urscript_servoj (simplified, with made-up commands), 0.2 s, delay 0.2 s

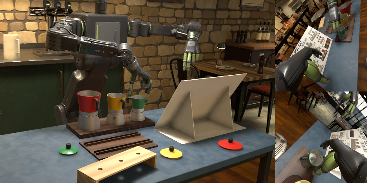R joints 85 39 -95 95 108 -52 -40, 469 -67 153, 0 0 -100, 5 100 0, 85, tips 15 -3 125, 23 97 125, 7 97 125, -10 41 66, -21 39 60. L joints 82 67 -73 107 97 -64 -12, 472 248 252, 0 0 -100, -64 77 1, 86, tips 15 4 124, 24 -97 125, 6 -97 125, -10 -40 66, -21 -39 59. Torso joints 472. Base. Camera 1649 -1083 567, -74 63 -26, 64 77 6
right: servoj([1.4914, 0.6803, -1.6536, 1.6577, 1.8891, -0.9071, -0.6955])
right: rq_move(28)
right: set_thumb([0.015, -0.003, 0.125])
right: set_index([0.023, 0.097, 0.125])
right: set_middle([0.007, 0.097, 0.125])
right: set_ring([-0.010, 0.041, 0.066])
right: set_little([-0.021, 0.039, 0.060])
left: servoj([1.4284, 1.1743, -1.2679, 1.8741, 1.6892, -1.1212, -0.2007])
left: rq_move(28)
left: set_thumb([0.015, 0.004, 0.124])
left: set_index([0.024, -0.097, 0.125])
left: set_middle([0.006, -0.097, 0.125])
left: set_ring([-0.010, -0.040, 0.066])
left: set_little([-0.021, -0.039, 0.059])
set_torso([0.472])
set_base([0.000, 0.000, 0.0000])

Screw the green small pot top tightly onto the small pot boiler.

right: servoj([1.3779, 0.4373, -1.4986, 1.2525, 2.0513, -1.4628, -1.5379])
right: set_thumb([0.015, -0.004, 0.124])
right: set_index([0.023, 0.098, 0.125])
right: set_ring([-0.010, 0.041, 0.065])
right: set_little([-0.021, 0.039, 0.059])
left: servoj([1.4266, 1.1752, -1.2693, 1.8757, 1.6880, -1.1193, -0.2006])
left: set_ring([-0.010, -0.041, 0.066])
